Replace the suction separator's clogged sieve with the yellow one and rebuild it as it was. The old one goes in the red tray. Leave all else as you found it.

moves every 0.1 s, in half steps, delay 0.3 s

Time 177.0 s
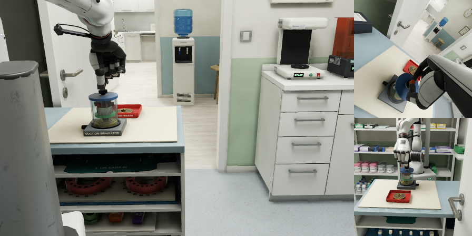C519 R437561511500600500496500600003t525550653i526583656m509564589r485561579l469559573e421484379

R501504498t502513495i502486493
R501508498t502514494i502485492
R499512498t502515494
R499514498
R499516498
R499520498
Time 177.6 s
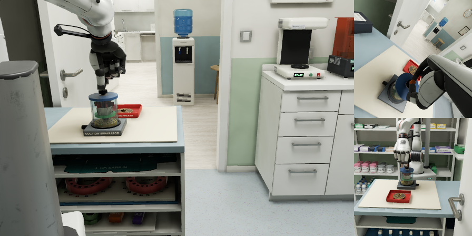C519 R437561511500600501496499600002t525550653i526582655m509564589r485561579l469559573e421484378

R499522498
R499524498
hold
hold
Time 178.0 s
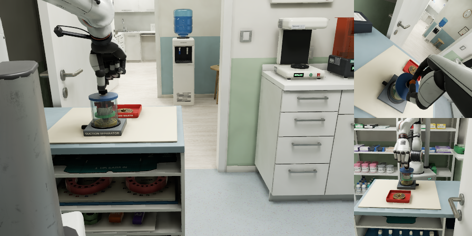C519 R437562511500600501496499600002t525550653i526582655m509564589r485561579l469559573e421484379

R499514496
R499504496
R499496498
R499490498
hold
